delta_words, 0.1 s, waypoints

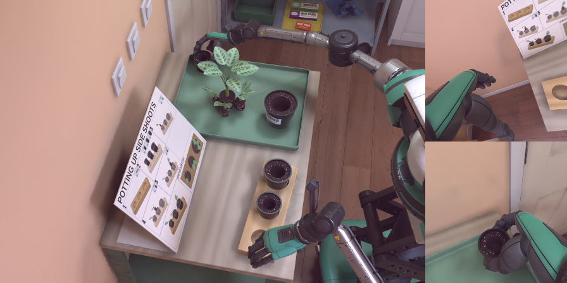R -82 1498 1419, -53 74 -40, -60 1 80, 55, tips 15 13 124, 24 83 125, 6 81 125, -10 40 63, -21 39 57. L 118 1296 562, 0 100 0, 100 0 6, 96, tips 15 12 123, 21 -106 124, 4 -106 125, -13 -107 122, -28 -104 102. Base. Camera 1561, -3 82 57, 100 3 0

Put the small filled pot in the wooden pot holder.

R up 46 near 7 ccw 1 close 15t501518497i499487499m500490498r500500496l500500497 L right 0 B500501500
